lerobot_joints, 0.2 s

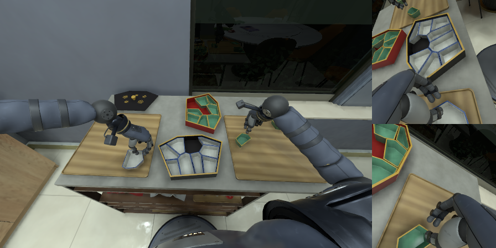R joints 1 55 4 122 38 -95 52, 435 -414 871, -12 8 -99, 83 -53 -15, 14, tips 15 32 125, 23 62 126, 6 61 125, -10 41 66, -22 39 59. L joints 105 32 -123 105 115 -44 -27, 443 84 876, -13 24 -96, -6 97 25, 14, tips 15 -32 124, 23 -61 125, 6 -62 125, -10 -40 66, -21 -39 59. Torso joints 662. Base. Head -16 49. Camera 125 -21 1370, 63 -18 -75, -27 -96 0
{"right_j1.pos": 1.0, "right_j2.pos": 55.0, "right_j3.pos": 4.2, "right_j4.pos": 121.9, "right_j5.pos": 37.5, "right_j6.pos": -95.0, "right_j7.pos": 52.5, "right_grip.pos": 15, "right_thumb_x.pos": 14.7, "right_thumb_y.pos": 32.4, "right_thumb_z.pos": 124.6, "right_index_x.pos": 23.5, "right_index_y.pos": 61.7, "right_index_z.pos": 125.8, "right_middle_x.pos": 6.4, "right_middle_y.pos": 61.3, "right_middle_z.pos": 125.2, "right_ring_x.pos": -10.0, "right_ring_y.pos": 40.5, "right_ring_z.pos": 65.6, "right_little_x.pos": -21.5, "right_little_y.pos": 38.7, "right_little_z.pos": 59.3, "left_j1.pos": 105.2, "left_j2.pos": 32.4, "left_j3.pos": -123.4, "left_j4.pos": 104.8, "left_j5.pos": 115.2, "left_j6.pos": -44.3, "left_j7.pos": -27.4, "left_grip.pos": 14, "left_thumb_x.pos": 14.7, "left_thumb_y.pos": -32.4, "left_thumb_z.pos": 124.2, "left_index_x.pos": 23.4, "left_index_y.pos": -60.8, "left_index_z.pos": 125.0, "left_middle_x.pos": 6.2, "left_middle_y.pos": -61.6, "left_middle_z.pos": 125.2, "left_ring_x.pos": -9.8, "left_ring_y.pos": -40.2, "left_ring_z.pos": 66.2, "left_little_x.pos": -21.2, "left_little_y.pos": -39.0, "left_little_z.pos": 59.4, "t1.pos": 661.9, "forward.pos": 0.0, "left.pos": 0.0, "turn_left.pos": 0.0, "pan.pos": -15.5, "tilt.pos": 48.9}

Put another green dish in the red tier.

{"right_j1.pos": 0.8, "right_j2.pos": 54.9, "right_j3.pos": 4.1, "right_j4.pos": 121.9, "right_j5.pos": 37.3, "right_j6.pos": -94.8, "right_j7.pos": 52.5, "right_grip.pos": 15, "right_thumb_x.pos": 14.8, "right_thumb_y.pos": 31.7, "right_thumb_z.pos": 124.6, "right_index_x.pos": 22.9, "right_index_y.pos": 62.0, "right_index_z.pos": 125.8, "right_middle_x.pos": 6.4, "right_middle_y.pos": 60.9, "right_middle_z.pos": 125.2, "right_ring_x.pos": -10.1, "right_ring_y.pos": 40.7, "right_ring_z.pos": 64.9, "right_little_x.pos": -21.3, "right_little_y.pos": 38.7, "right_little_z.pos": 59.2, "left_j1.pos": 105.2, "left_j2.pos": 32.4, "left_j3.pos": -123.4, "left_j4.pos": 104.7, "left_j5.pos": 115.2, "left_j6.pos": -44.3, "left_j7.pos": -27.3, "left_grip.pos": 15, "left_thumb_x.pos": 14.7, "left_thumb_y.pos": -32.2, "left_thumb_z.pos": 124.2, "left_index_x.pos": 23.4, "left_index_y.pos": -60.8, "left_index_z.pos": 125.0, "left_middle_x.pos": 6.2, "left_middle_y.pos": -61.7, "left_middle_z.pos": 125.2, "left_ring_x.pos": -9.9, "left_ring_y.pos": -40.3, "left_ring_z.pos": 66.2, "left_little_x.pos": -21.0, "left_little_y.pos": -38.9, "left_little_z.pos": 59.5, "t1.pos": 661.8, "forward.pos": 0.0, "left.pos": -0.1, "turn_left.pos": 0.0, "pan.pos": -15.5, "tilt.pos": 48.9}
